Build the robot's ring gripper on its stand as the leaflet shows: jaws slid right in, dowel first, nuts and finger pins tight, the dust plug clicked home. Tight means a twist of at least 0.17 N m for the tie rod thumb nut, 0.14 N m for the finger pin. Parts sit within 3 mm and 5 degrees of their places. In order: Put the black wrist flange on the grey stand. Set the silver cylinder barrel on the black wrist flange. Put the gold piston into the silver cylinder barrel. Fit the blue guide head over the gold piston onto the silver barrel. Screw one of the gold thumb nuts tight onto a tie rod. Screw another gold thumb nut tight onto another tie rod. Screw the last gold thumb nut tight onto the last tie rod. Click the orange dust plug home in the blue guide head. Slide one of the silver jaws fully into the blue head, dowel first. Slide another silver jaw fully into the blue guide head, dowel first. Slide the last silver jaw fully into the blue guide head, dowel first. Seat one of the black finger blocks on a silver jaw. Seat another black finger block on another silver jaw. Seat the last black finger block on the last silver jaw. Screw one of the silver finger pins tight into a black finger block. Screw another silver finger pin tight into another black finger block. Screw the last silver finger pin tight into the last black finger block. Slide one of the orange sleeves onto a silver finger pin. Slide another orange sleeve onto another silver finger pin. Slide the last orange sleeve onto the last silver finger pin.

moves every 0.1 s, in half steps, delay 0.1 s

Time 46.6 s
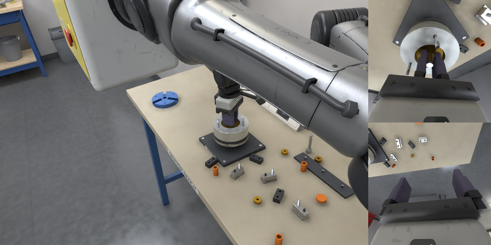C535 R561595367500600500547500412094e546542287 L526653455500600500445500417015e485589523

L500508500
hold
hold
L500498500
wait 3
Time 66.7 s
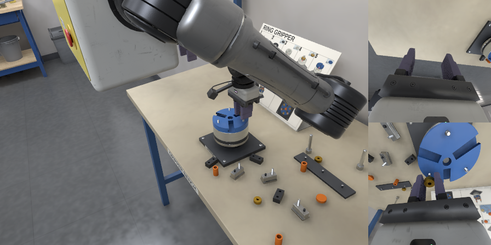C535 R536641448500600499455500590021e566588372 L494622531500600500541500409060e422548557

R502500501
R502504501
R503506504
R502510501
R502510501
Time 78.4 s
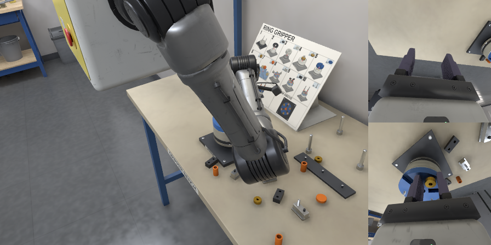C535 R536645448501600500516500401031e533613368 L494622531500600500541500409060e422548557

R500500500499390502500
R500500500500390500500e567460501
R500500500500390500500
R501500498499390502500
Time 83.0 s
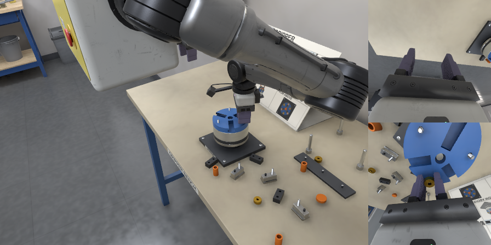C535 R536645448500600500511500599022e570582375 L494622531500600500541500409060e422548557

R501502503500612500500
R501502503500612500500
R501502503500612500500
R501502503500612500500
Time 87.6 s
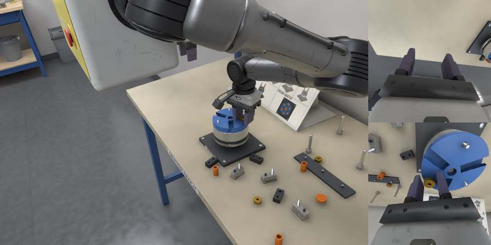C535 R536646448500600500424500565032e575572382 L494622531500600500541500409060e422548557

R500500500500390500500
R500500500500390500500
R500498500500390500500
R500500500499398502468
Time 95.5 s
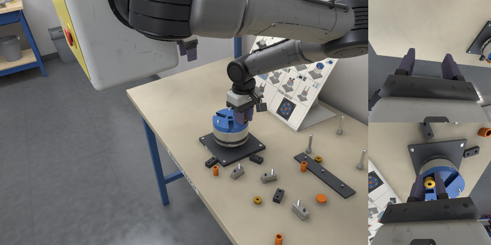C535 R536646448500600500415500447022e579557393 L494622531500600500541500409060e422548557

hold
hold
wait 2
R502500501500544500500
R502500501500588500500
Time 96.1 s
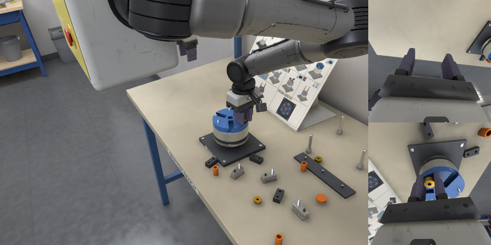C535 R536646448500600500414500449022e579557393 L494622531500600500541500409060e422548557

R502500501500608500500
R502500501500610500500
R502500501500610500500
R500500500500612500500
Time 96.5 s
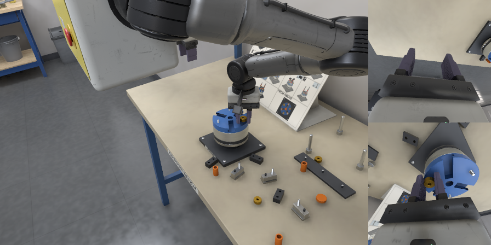C535 R536646448500600500403500523022e578565387 L494622531500600500541500409060e422548557

R500500500500610500500
R500500500500610500500
R499500502500610500500
R499500502500610500500
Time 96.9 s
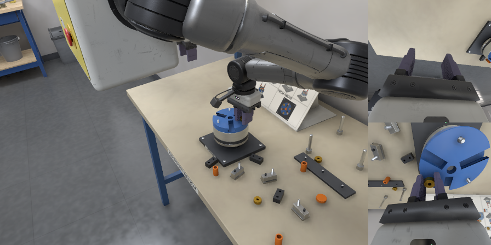C535 R536646448500600500449500586022e574574381 L494622531500600500541500409060e422548557

R499500502500610500500
R499500502500612500500
R499500502500612500500
R499500502500610500500
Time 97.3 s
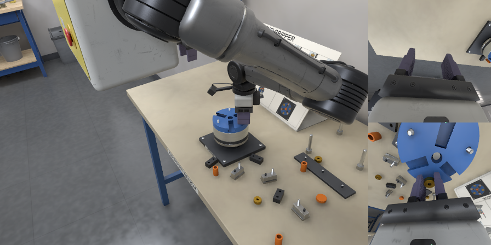C535 R536646448500600500526500597022e570582375 L494622531500600500541500409060e422548557

R498500504500610500500
R498500504500610500500
R500500504500610500500
R500500504500610500500e464538488
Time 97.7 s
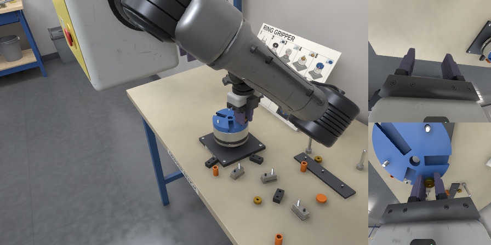C535 R536646448500600500587500550022e563591371 L494622531500600500541500409060e422548557

R500500504501610498500
R500500504501610498500
R500500504501610498500
R500500504503610499500
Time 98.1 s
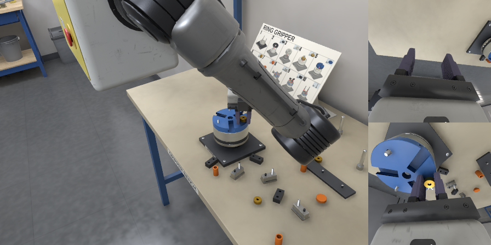C535 R536646448500600500596500473022e554600368 L494622531500600500541500409060e422548557

R502500505503610499500
R503500504501612498500e446536499
R503500504500610500500
R503500504500610500500
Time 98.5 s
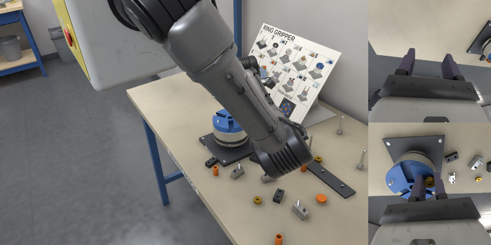C535 R536646448500600500548500412022e543608367 L494622531500600500541500409060e422548557

R503500504501612498500
R503500504501604498510
R499502502500568500509e459516506
R496502503500528500500
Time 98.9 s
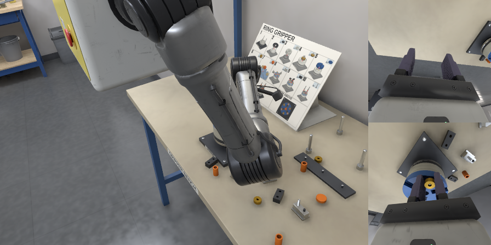C535 R537646448500600500476500403022e529615368 L494622531500600500541500409060e422548557

R498502504501506498500
hold
hold
hold
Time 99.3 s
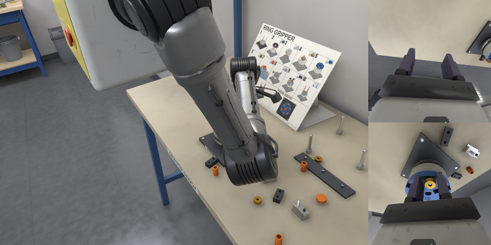C535 R536647448501600500470500405031e527615368 L494622531500600500541500409060e422548557

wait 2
R500498500500460500500
R500498500500420500500
R503500499500402500500
R501500498499404502500
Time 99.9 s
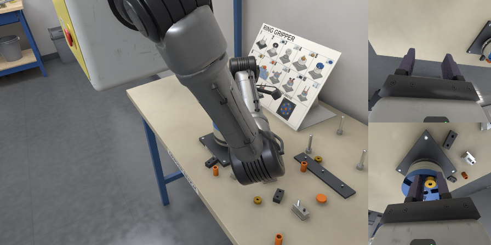C535 R536646448501600500497500400031e532613367 L494622531500600500541500409060e422548557

R500500500499404502500e562468498
R502500501500404500500
R502500501500404500500
R498500499499410502469
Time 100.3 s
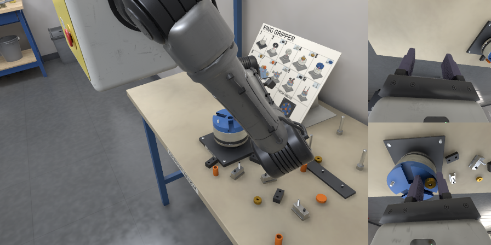C535 R536646448501600500562500422031e545607367 L494622531500600500541500409060e422548557

R500500500499442502500
hold
hold
hold
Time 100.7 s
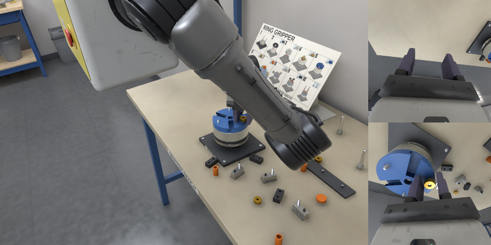C535 R536646448500600500589500455027e551603368 L495622531500600500541500409060e422548557

hold
hold
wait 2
R500500500500546500500
R500500500500590500500
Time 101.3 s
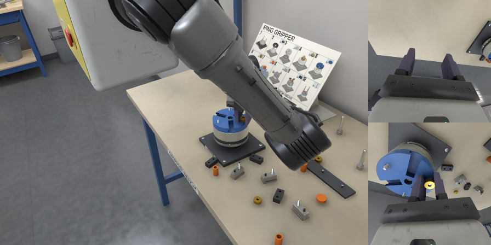C535 R536646448500600500588500453022e550603368 L494622531500600500541500409060e422548557

R498500499500612500500e445534496
R498500499500614500500
R499500502501616498500
R499500502501608498510
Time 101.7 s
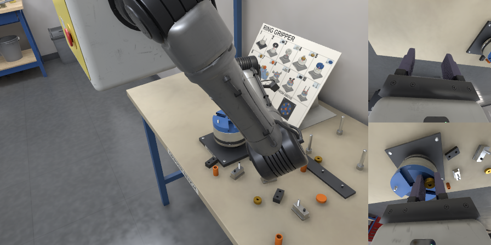C535 R536646448500600500529500404022e540609367 L495622531500600500541500409060e422548557

R499500502500570500508
R499500502500530500500
hold
hold
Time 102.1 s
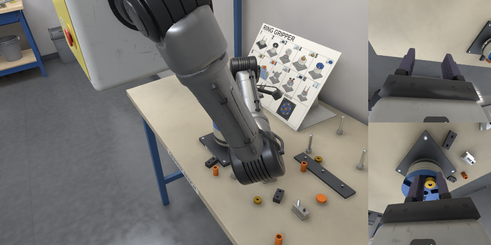C535 R536646448500600499487499401030e531614368 L494622531500600500541500409060e422548557

hold
hold
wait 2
R500496500500482500500
R500490500500466500500
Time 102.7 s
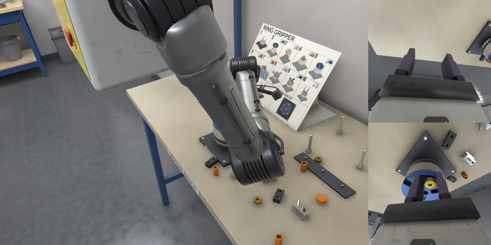C535 R536646448500600500487500401030e531614368 L494622531500600500541500409060e422548557

R502488501500458500500
R500488500500456500500e535484498
R500488500502456501500e537482499
R502488501500460500483
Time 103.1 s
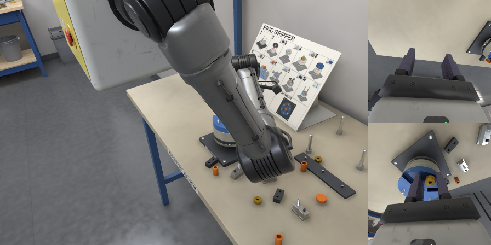C535 R536644448501600500515500401030e536611368 L494622531500600500541500409060e422548557

R500492500500474500500
R500498500499488502500
hold
R500500500500500500500
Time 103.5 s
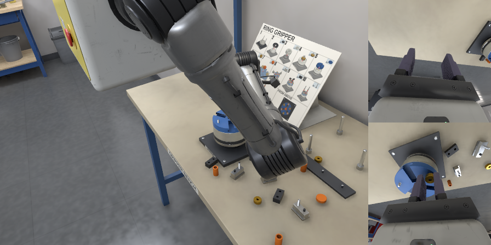C535 R536643448500600500535500406015e540609367 L494622531500600500541500409060e422548557

hold
hold
hold
hold
R499508497
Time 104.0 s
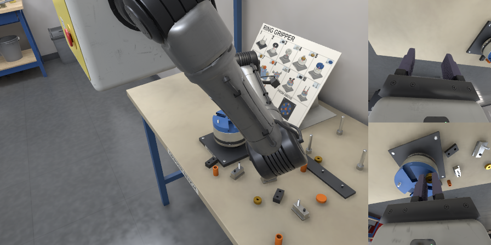C535 R536643448500600500535500406013e540609367 L494622531500600500541500409060e422548557

R500514496
R498518495497498501500
R497526492
R497532489
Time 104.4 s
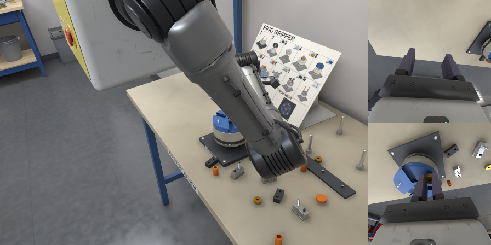C535 R536643448500600500535500406013e540609367 L495622531500600500541500409060e422548557

R495536488497506501500
R495536488497536501500
R495536488497570501500
R495536488497590501500
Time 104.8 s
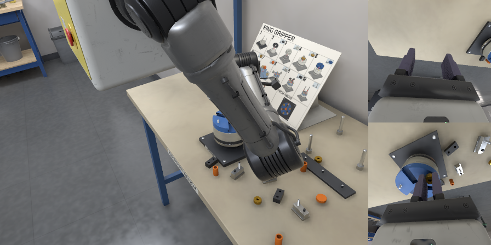C535 R536643448500600500520500402014e538610367 L495622531500600500541500409060e422548557

R494536490497594501500e437528499
R494536490497594501500
R493536492497592501500
R492536494497592501500
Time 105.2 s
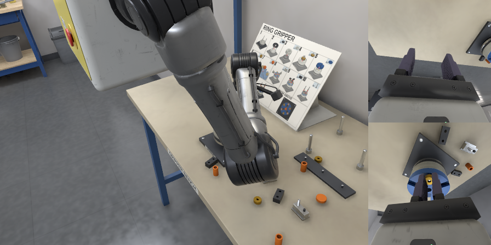C535 R537643447500600500458500409013e527615368 L495622531500600500541500409060e422548557

R492536494496594503500
R492536494497594501500e431516511
R492538494496588500500e437512512
R493538492497556501500
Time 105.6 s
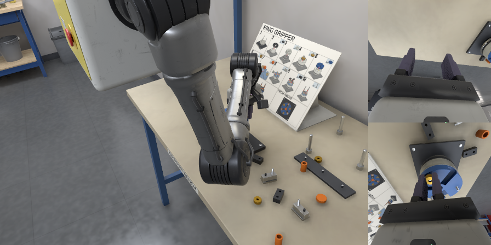C535 R537643447500600500412500452013e514619372 L495622531500600500541500409060e422548557

R492538494497524501500
hold
hold
R492518494
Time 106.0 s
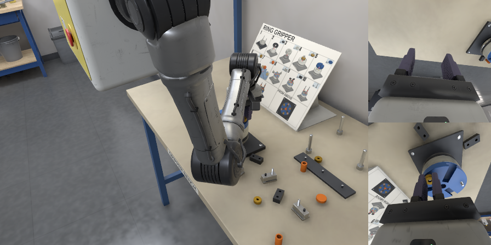C535 R536643447500600500406500467013e509620373 L495622531500600500541500409060e422548557

R493498492
R495474484e522496489
R499456477500496500524e596480460
R505470460500470500500e617470432
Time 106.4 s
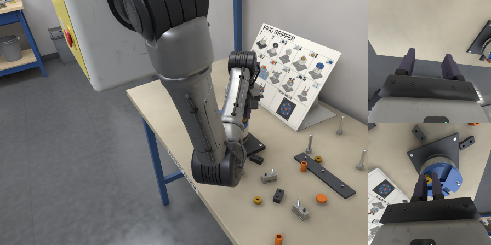C535 R535640445499600499405499468013e510620373 L494622531500600500541500409060e422548557

R505500439499444502500e588472418
R497526424501428503500e553476403
R500538414502424501500e545472393
R503540407500422500500e540464388
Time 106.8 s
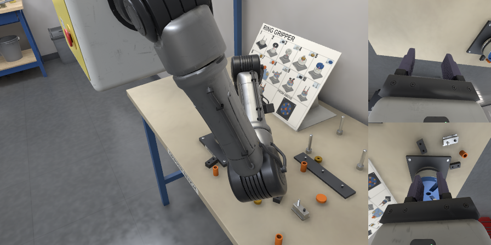C535 R536641433500600499426500433036e529615356 L494622531500600500541500409060e422548557

R503540404500422500500e539456392
R499542407499422502500e535450399
R501542408499422502500
R503540409500422500500
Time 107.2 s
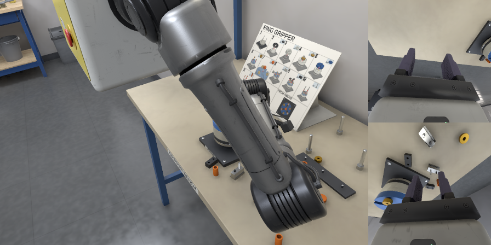C535 R536649413500600499473499404038e537606334 L494622531500600500541500409060e422548557

R501540408502422501500
R501538417501426503500
R501536428499434502500
R502540449500454500500
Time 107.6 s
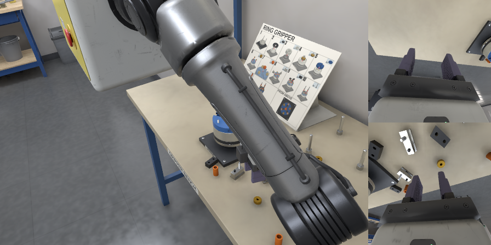C535 R536657395500600500527500404038e541594317 L494622531500600500541500409060e422548557

R499544463500472500500
R499542481
R500534496
R500520500500500500500
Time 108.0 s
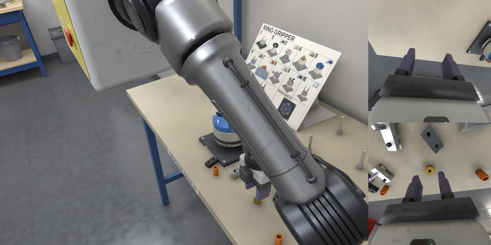C535 R536666388500600500544500410038e541590312 L494622531500600500541500409060e422548557

R500508500
hold
hold
R502518501e503502506
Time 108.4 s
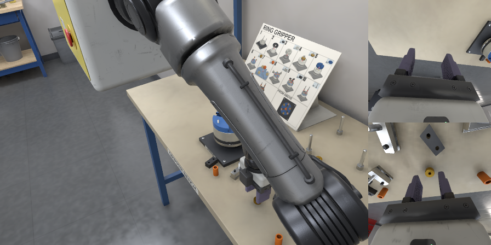C535 R536667388500600500544500410038e541591313 L494622531500600500541500409060e422548557

R502534501
R503540499
R500532500
R500520500
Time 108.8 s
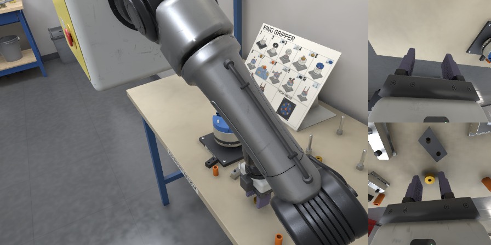C535 R537674388500600500544500410038e541593314 L494622531500600500541500409060e422548557

hold
hold
R500500500500500500462
R500500500
hold
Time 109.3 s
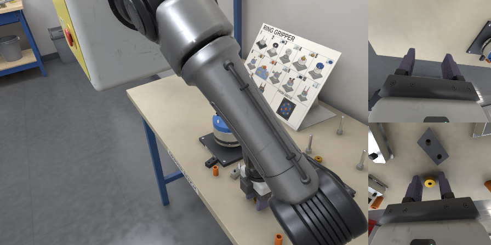C535 R537675389500600500544500410038e540594315 L494622531500600500541500409060e422548557

hold
hold
hold
hold
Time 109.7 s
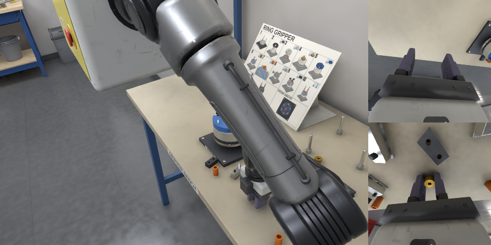C535 R537675389500600500544500410022e540594315 L494622531500600500541500409060e422548557

hold
R500480500
R499460502
R499446511500494500500
R499446524500484500500
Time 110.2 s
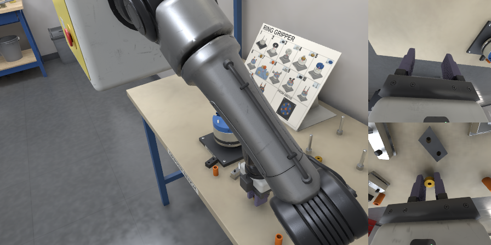C535 R537671389500600500544500410022e541592314 L494622531500600500541500409060e422548557

R497454539500460500500
R495464549500436500500
R492468559500422500500e542504554
R491468565500420500500e545504564
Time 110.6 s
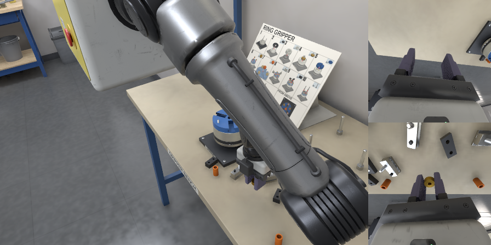C535 R536662396500600500566500425022e545592318 L494622531500600500541500409060e422548557

R493466569500420500500
R493466569499422502500
R491466570499422502500
R491466570500420500500
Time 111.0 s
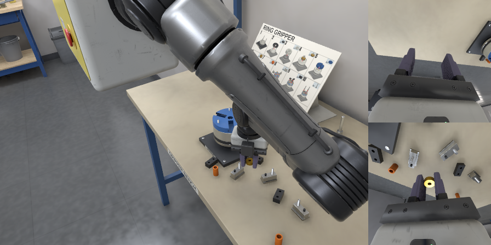C535 R534655409500600500596500473022e554592332 L494622531500600500541500409060e422548557

R492466568500420500500
R492466568500422500500
R492466568500422500500e539478586
R492466568500422500500
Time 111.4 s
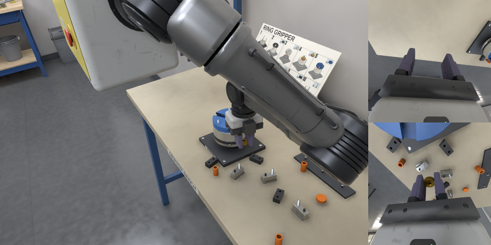C535 R532648424500600500595500530022e562591348 L494622531500600500541500409060e422548557

R493466569500420500500
R493466569499420502500
R491466570499420502500
R492466568502422501500
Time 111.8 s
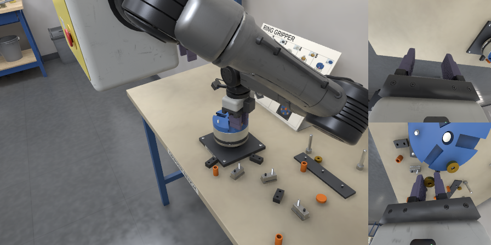C535 R531641438500600500564500577022e569585366 L494622531500600500541500409060e422548557

R491464570502422501500
R492466568500422500500
R493468566500420500500
R492474559500422500500
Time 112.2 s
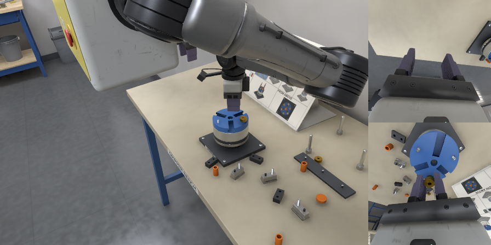C535 R529634452500600500512500599022e572577384 L494622531500600500541500409060e422548557

R495486549500428500500
R496500543502438501500
R497528532502462501500
R497548523
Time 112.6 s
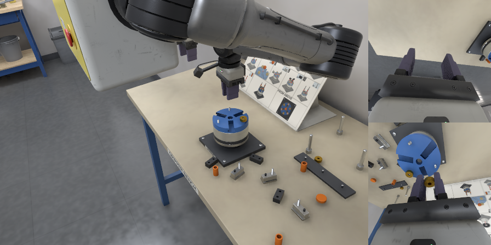C535 R528631463500600500461500592022e572570396 L494622531500600500541500409060e422548557

R496552512
R498538504
R502520501
R500506500
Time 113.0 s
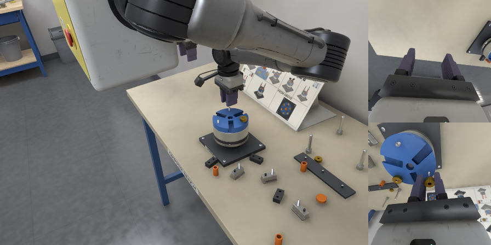C535 R527640466500600500456500590022e569574399 L494622531500600500541500409060e422548557

hold
R500500500
hold
R500504500
